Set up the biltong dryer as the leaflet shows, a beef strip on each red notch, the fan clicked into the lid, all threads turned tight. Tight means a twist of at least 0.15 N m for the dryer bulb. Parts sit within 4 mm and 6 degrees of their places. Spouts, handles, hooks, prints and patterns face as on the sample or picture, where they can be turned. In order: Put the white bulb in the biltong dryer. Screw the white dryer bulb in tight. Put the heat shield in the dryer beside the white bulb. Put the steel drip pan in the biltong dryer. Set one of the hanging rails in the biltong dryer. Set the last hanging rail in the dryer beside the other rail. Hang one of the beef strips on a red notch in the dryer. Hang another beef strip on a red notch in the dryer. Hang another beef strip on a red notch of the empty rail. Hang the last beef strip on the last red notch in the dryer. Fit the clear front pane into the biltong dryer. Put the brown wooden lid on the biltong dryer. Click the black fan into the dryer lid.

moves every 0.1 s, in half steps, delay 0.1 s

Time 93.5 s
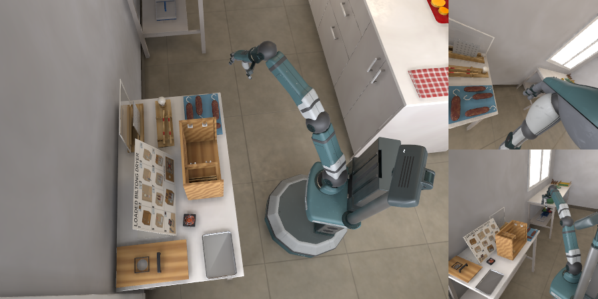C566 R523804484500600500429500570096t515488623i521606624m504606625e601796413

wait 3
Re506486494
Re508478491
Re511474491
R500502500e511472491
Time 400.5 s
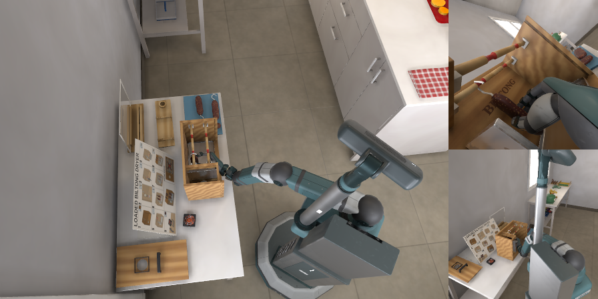C566 R470882402402491485485500599013t515532624i521559625m504560625e564813361

Rt501513496m500497498
Ri499492498
Rt501510497
Rm500496499
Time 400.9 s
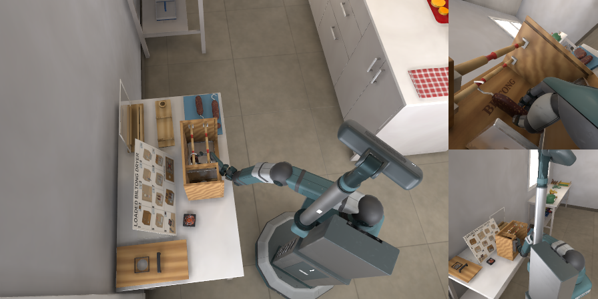C566 R470882402402491485485500599011t515534624i521559625m504560625e564813361

hold
hold
R500494500
R500492500
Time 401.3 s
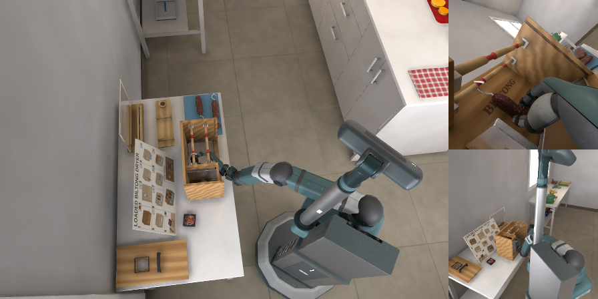C566 R470881402402491485485500599011t515534624i521559626m504560625e564812361

R499492504
R500496507
hold
hold
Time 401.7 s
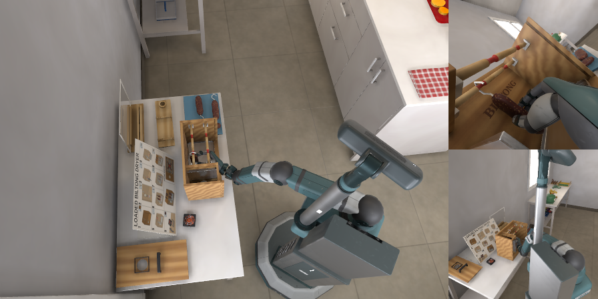C566 R470880403402491485485500599011t515534624i521559626m504560625e564812361

hold
R500502500
R500506500
R502506501
hold
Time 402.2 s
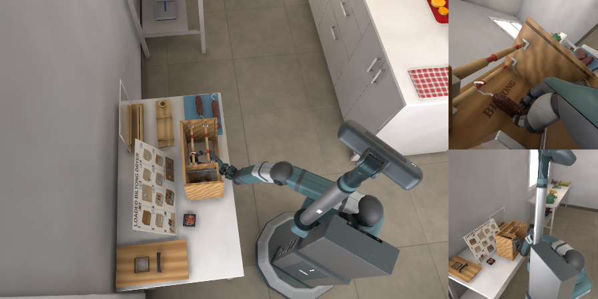C566 R469881403401491485485500599011t515534624i521559626m504560625e564812361

hold
R500498500500500500500
Rt501508498i500494498m500497499
Rt500503499i500498499m500499499
Rt500499500i500501500m500501500
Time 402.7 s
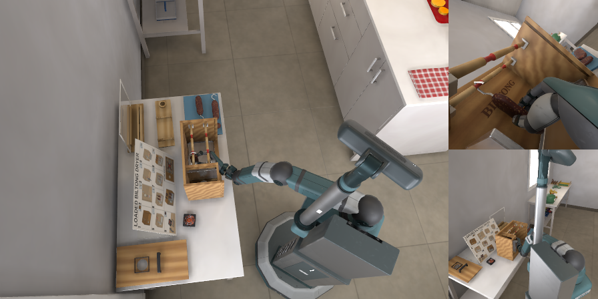C566 R470881403401491485485500599011t515534624i521559626m504560625e564813361

Rt500497500i500503500m500503500
Rt500495500i500505500m500505500
Rt500492500i500510500m500508500
Rt500495500i500507500m500506500
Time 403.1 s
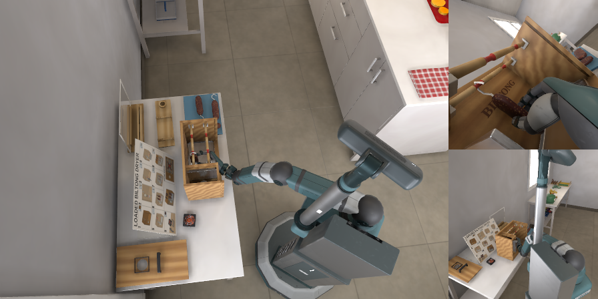C566 R470881403401491485485500599019t515529624i521563626m504564625e564813361

hold
hold
hold
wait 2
R518500502500502500500t500488500i500511500m500511500
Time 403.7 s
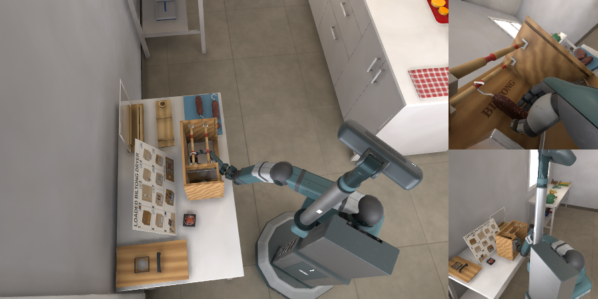C566 R470881403401491485485500599028t515525624i521569626m504569625e564813361

R537500503
R559500505499506502500
R573500510499506502500
R583500512499508502500
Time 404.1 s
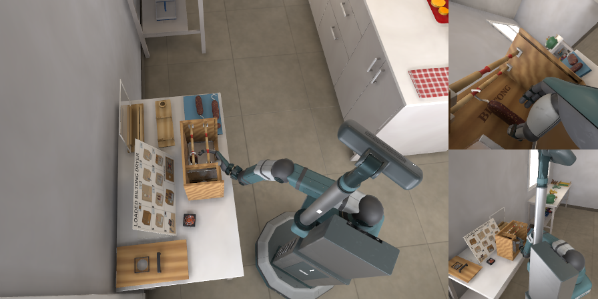C566 R479881404401491488488500599050t515514624i521579626m504579625e565809363

R589500513500510500500
R594500514501512498500
R591500515503512492500
R564500511511510476500
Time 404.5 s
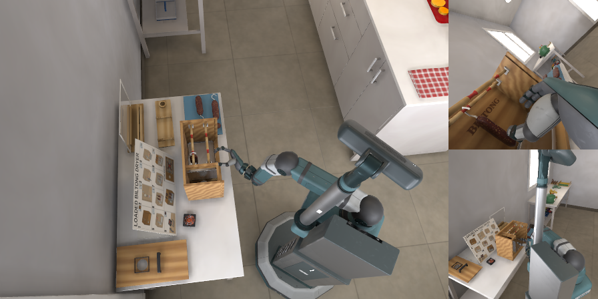C566 R500882408400494497497500600051t515514624i521580626m504580625e569802370

R537498505519506460500
R522498503522502452500
R519498503521500449500
R518500502521496449500
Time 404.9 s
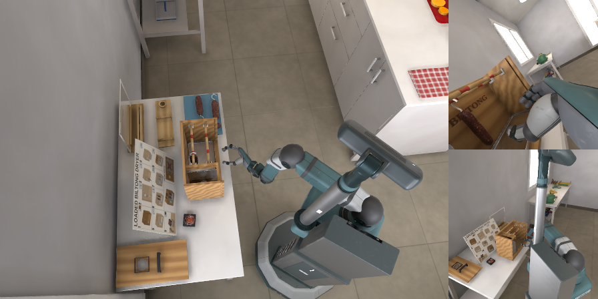C566 R506883409402522501498487599051t515514624i521580626m504580625e570792372

R518500502521494449500
R517500504520492448500
R515498503520488448500
R515500503519486450500
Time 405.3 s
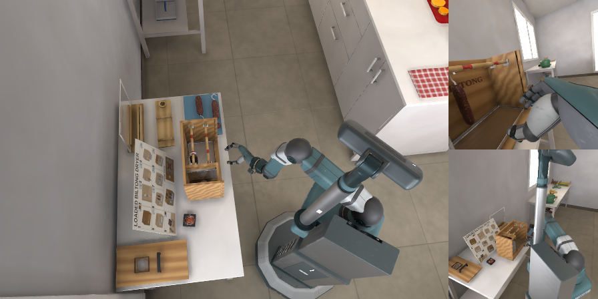C566 R511884410417556502486475596051t515513624i521580626m504580625e573779372

R515500503519484450500
R515502503516480451500
R515502503515480452500
R514502504513478456500
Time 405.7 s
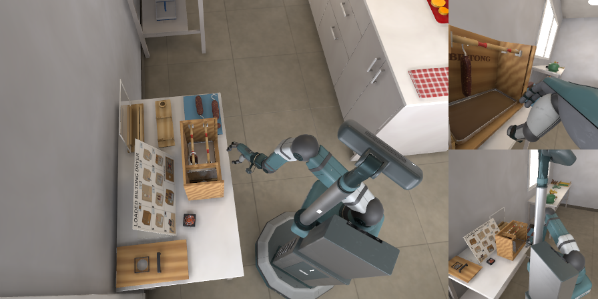C566 R516886411446584502461473588051t515513624i521580626m504580625e578766370

R512502503512478460500
R509500504508482469500
R506500502505490482500
hold
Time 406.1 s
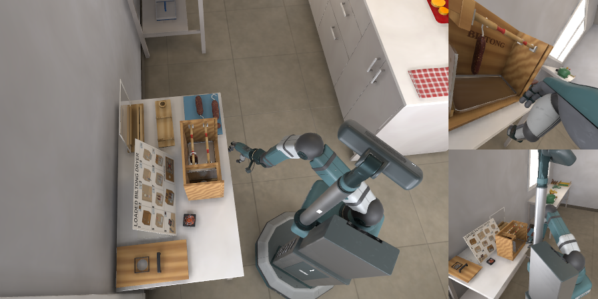C566 R518886411465594502445478581051t515513624i521580626m504580625e580762369

R500500500499498497500
R500500500
R500500500500500500500
hold
hold
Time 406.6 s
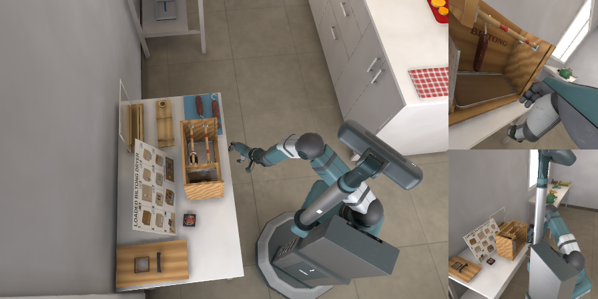C566 R518886411467594502444479580051t515513624i521580626m504580625e580762369

hold
R502500501
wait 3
B502500501
B506500503
B513500507
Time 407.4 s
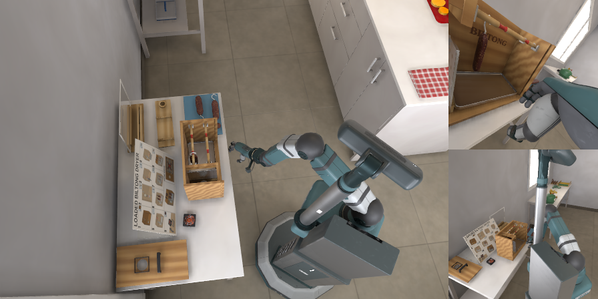C566 R519887412467594502444479580051t515513624i521580626m504580625e580762369

B520500511
B527500514
B533501518
B540501521
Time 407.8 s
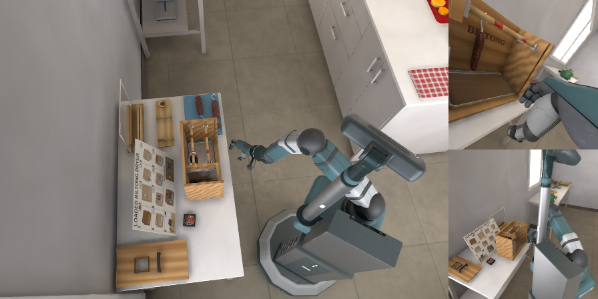C566 R520887416467594501441479578051t515513624i521580626m504580625e583762377

R498500499 B546501523
B551501525
B555501529
B560502531
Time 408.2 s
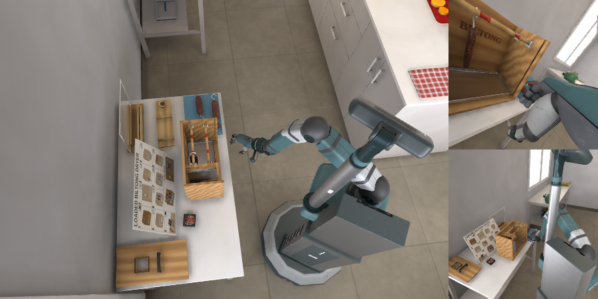C566 R522887425467594499435479573051t515513624i521580626m504580625e588762392

B564502534
B567502534
B569502535
B572503537
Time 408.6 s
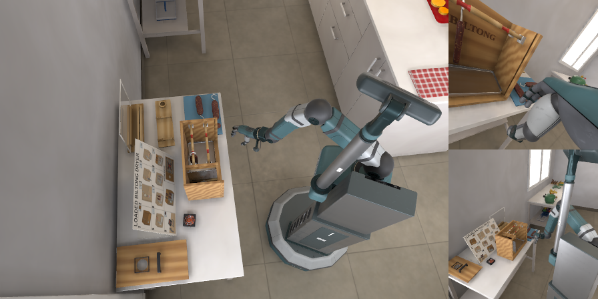C566 R524887438467594495428479566051t515513624i521580626m504580625e593762412

B573503538
B574503537
B574503537
B573503537
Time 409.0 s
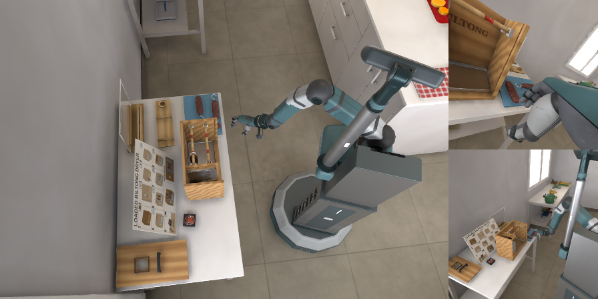C566 R524887451468594492422479559051t515513624i521580626m504580625e595762429

B571503535
B569502534
B567502533
B564502533
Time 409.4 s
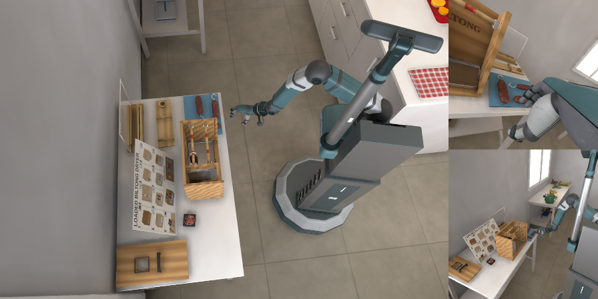C566 R523887466469594489416479550051t515513624i521580626m504580625e597762452

B559502531
B555502528
B550502525
B545501522
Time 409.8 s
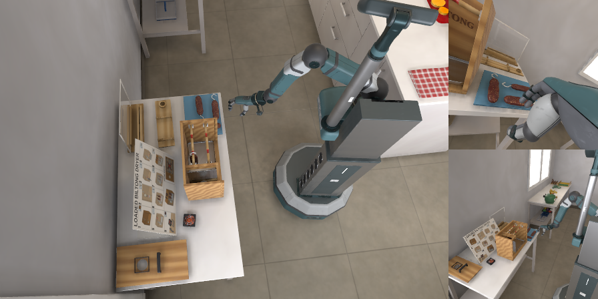C566 R521887479471594485411479541051t515513624i521580626m504580625e595762475

B539501519
B533501517
R500498500 B527501514
B520501509
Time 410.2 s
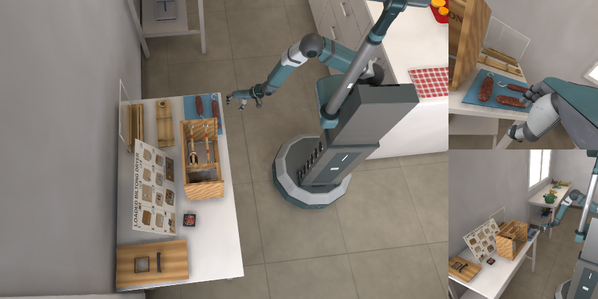C566 R519887486471594484409479536051t515513624i521580626m504580625e594762483

B513501506
hold
R501500498
hold
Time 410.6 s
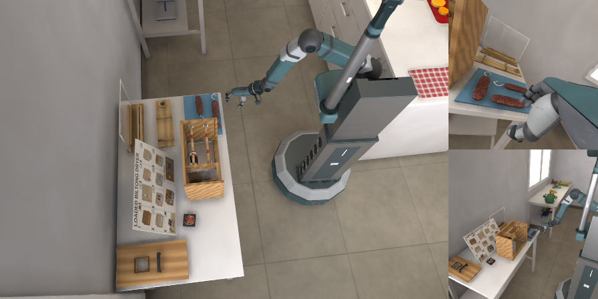C566 R518886490472594483409479535051t515513624i521580626m504580625e593762489

hold
hold
hold
hold
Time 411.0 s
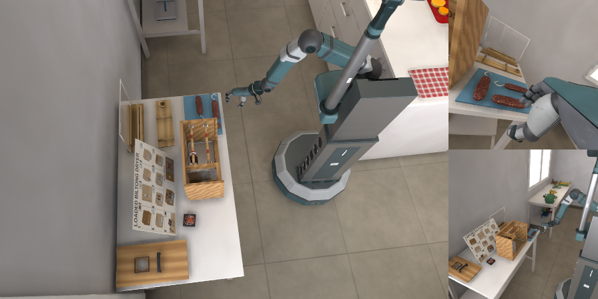C566 R518886489472594483409479534051t515513624i521580626m504580625e593762488

hold
hold
R488500500505496496500 B500500500
R474500500510492492500
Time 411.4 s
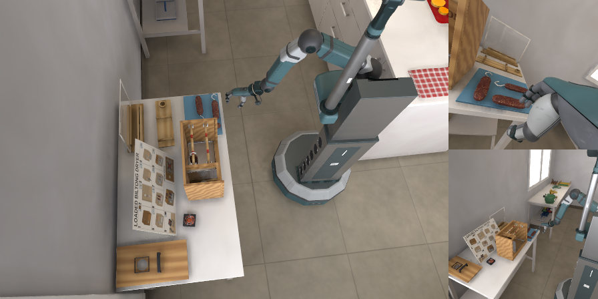C566 R518887489472595484408479534051t515513624i521580626m504580625e593762488

R457498500513486487500
R443498503518480483500
R428498503523474479500
R422498502524472478500
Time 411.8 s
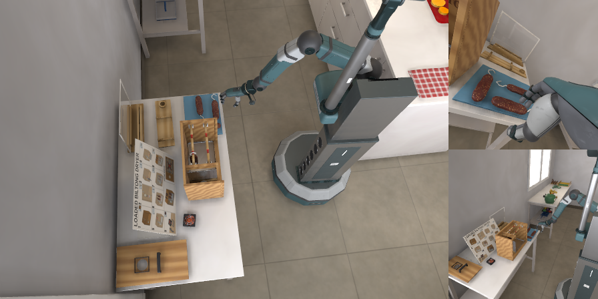C566 R510887489482598491404484523051t515513624i521580626m504580625e592764487

R431498503520474480500
R446498502517478485500
R464498500512484489500
R477498499507490493500
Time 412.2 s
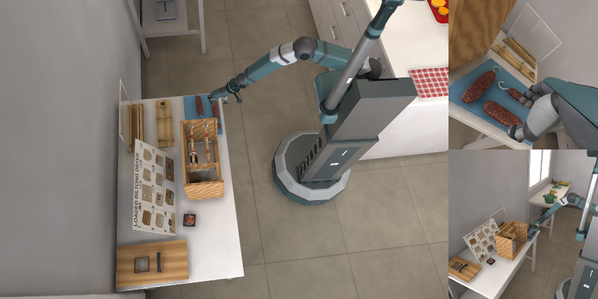C566 R496887490497600504400497502051t515513624i521580626m504580625e588772487

hold
R497500501
hold
hold
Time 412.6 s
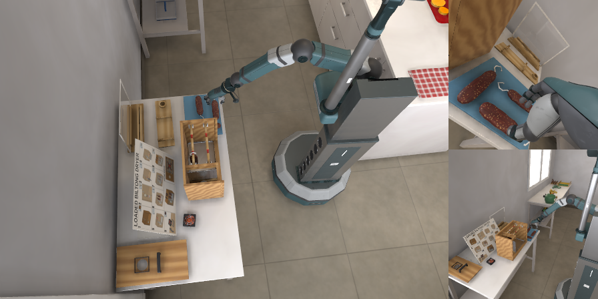C566 R493886490500600507400500498051t515513624i521580626m504580625e587775487

R500518500
R500538500
R497556501
R496562502
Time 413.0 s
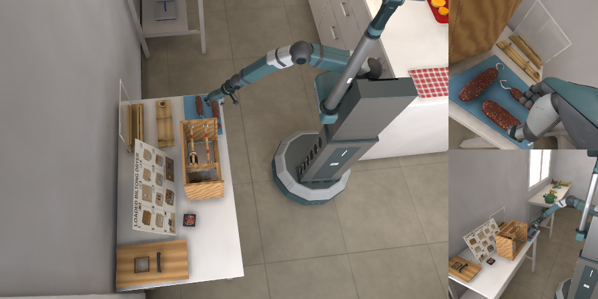C566 R493894490500600507400500498051t515513624i521580626m504580625e586781487

R499556502
R502544501
R502532501
R500524500
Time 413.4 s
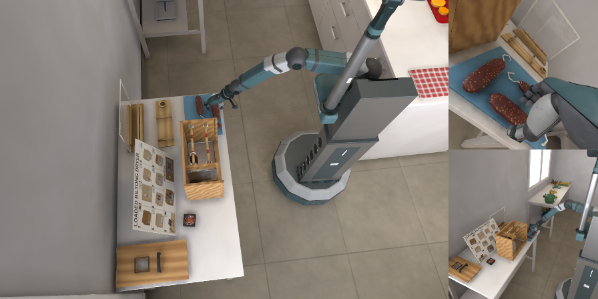C566 R493904491500600507400500498051t515513624i521580626m504580625e584789487

R500512500
R500504500
hold
hold
hold
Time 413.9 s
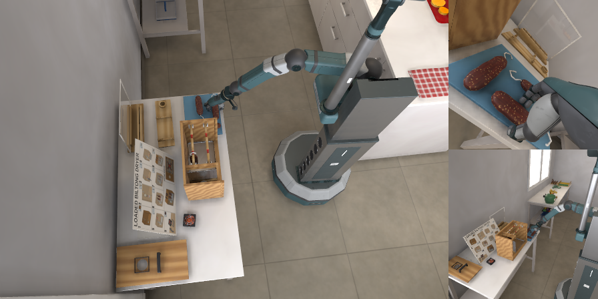C566 R492905491499600507400499498051t515513624i521579625m504580625e584791487

Ri500501500
Rt500506500i500495500m500495500
hold
Rm500495500
Rt500504500i500495500m500495500
Rt500504500i500495500m500495500
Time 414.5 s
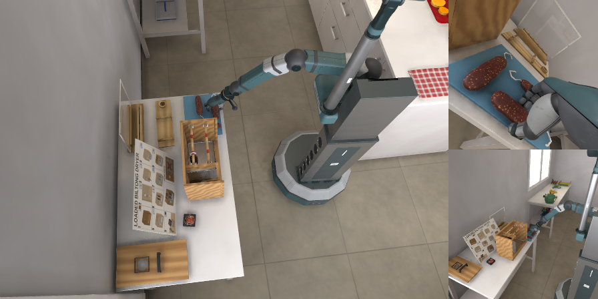C566 R492905491499600507400499498042t515518624i521577626m504575625e584791487

Ri500495500m500495500
Rt500499500i500494500m501500500
Ri500494500
Ri500494500m500501500
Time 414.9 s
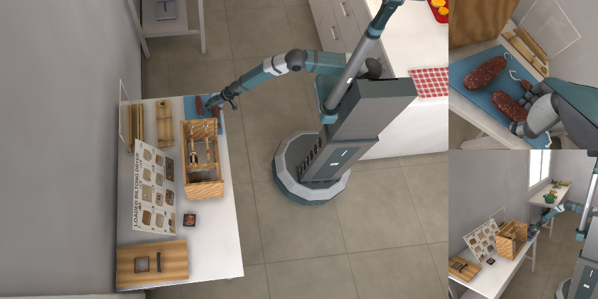C566 R492905491499600507400499498037t515520624i521573626m504572626e584791487

Ri500494500
Ri500493500
Rt501504500i500496499m500498500
Rt501510499i500494498m500497499
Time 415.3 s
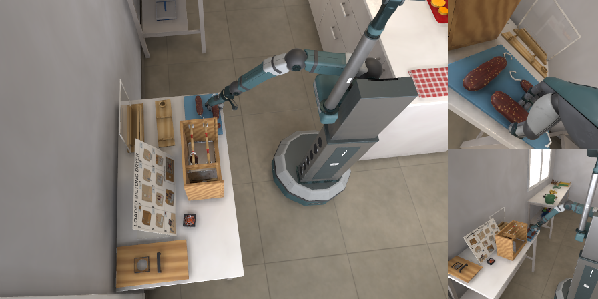C566 R492905491499600507400499498037t515518624i521569626m504572625e584790487

Rt501515497i500492497m500495498
hold
Rt501514497i500490497m500496499
Rt501513498i500490498
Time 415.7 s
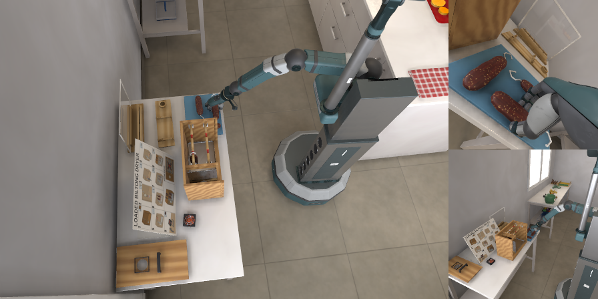C566 R492905491499600507400500498032t515521624i521568625m504570625e584791487

hold
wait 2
R503490499
R503474499
R500450500
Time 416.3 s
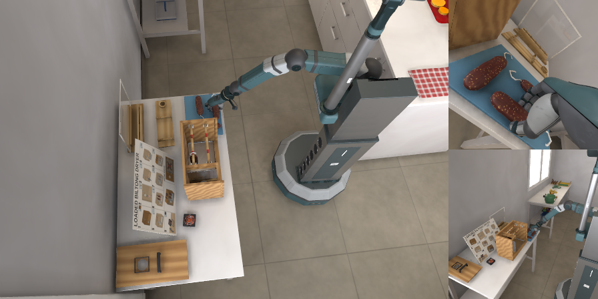C566 R492904491500600507400500498032t515521624i521567626m504570625e584788487

R502434501
R502440501
R500458500
R500480500
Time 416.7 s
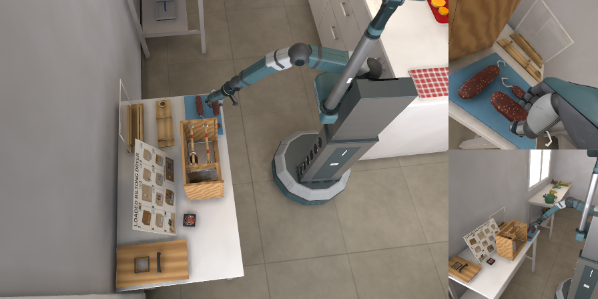C566 R493892491500600507400500498032t515521624i521567626m504570625e586779487

R500494500
R500498500
hold
R502498501502498501500
R509498501506492506500
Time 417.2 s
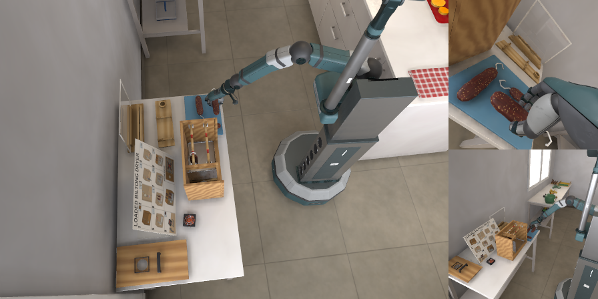C566 R492890491500600507400500498032t515521624i521567626m504570625e586778487

R522496500512486510500
R536494500519478515500
R546492499527472520500
R552492501532468524500
